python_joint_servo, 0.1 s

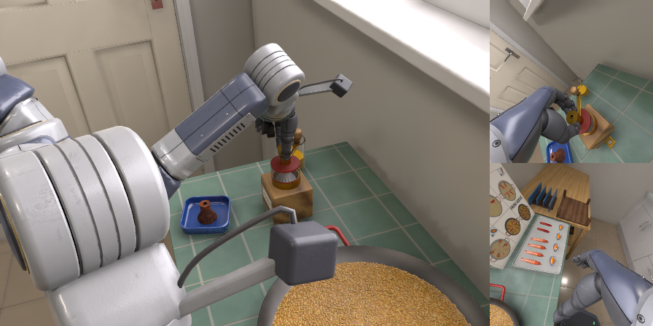R joints -55 83 66 108 -97 -87 44, 458 -257 279, 25 18 -95, -2 -98 -19, 96, tips 15 -12 123, 21 106 124, 4 106 125, -13 107 122, -28 104 102. L joints -15 47 29 79 -59 -102 56, 537 346 154, 0 0 -100, -5 -100 0, 20, tips 16 -31 123, 23 -65 125, 6 -66 125, -10 -41 63, -21 -39 57. Torso joints 572. Base. Camera 481 -352 633, -3 81 -58, 100 -3 -8
right.servo_j([-0.952, 1.443, 1.144, 1.880, -1.698, -1.521, 0.770])
right.gripper.move(0.096)
right.move_thumb(0.015, -0.012, 0.123)
right.move_index(0.021, 0.106, 0.124)
right.move_middle(0.004, 0.106, 0.125)
right.move_ring(-0.013, 0.107, 0.122)
right.move_little(-0.028, 0.104, 0.102)
left.servo_j([-0.263, 0.824, 0.508, 1.385, -1.033, -1.783, 0.971])
left.gripper.move(0.020)
left.move_thumb(0.016, -0.031, 0.123)
left.move_index(0.023, -0.065, 0.125)
left.move_middle(0.006, -0.066, 0.125)
left.move_ring(-0.010, -0.041, 0.063)
left.move_little(-0.021, -0.039, 0.057)
torso.move(0.572)
base.move(0.000, 0.000, 0.000)

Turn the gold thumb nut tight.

left.servo_j([-0.243, 0.699, 0.508, 1.607, -0.762, -1.651, 0.507])
left.gripper.move(0.005)
left.move_thumb(0.018, -0.064, 0.107)
left.move_index(0.021, -0.044, 0.117)
left.move_middle(0.005, -0.048, 0.117)
left.move_ring(-0.010, -0.041, 0.060)
left.move_little(-0.020, -0.039, 0.055)
